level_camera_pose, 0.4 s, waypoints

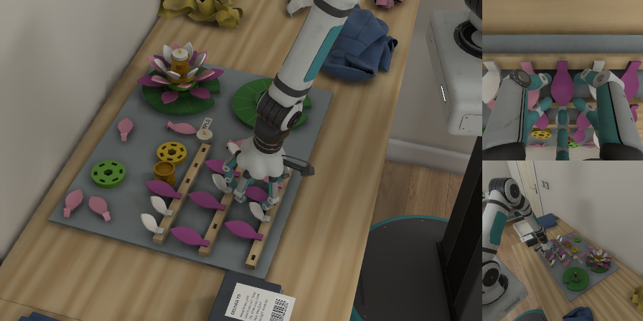R 53 1200 1111, -18 98 6, -94 -16 -32, 55, tips 0 -43 147, 41 -13 147, 16 22 147, -21 30 147, -25 -9 147. Base. Camera 1246, 2 71 71, 100 -3 0
R513800528482598506406484468055t500500500i500500500m500500500r500500500l500500500 B500500500

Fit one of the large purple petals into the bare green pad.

R513801528481598506406484468055
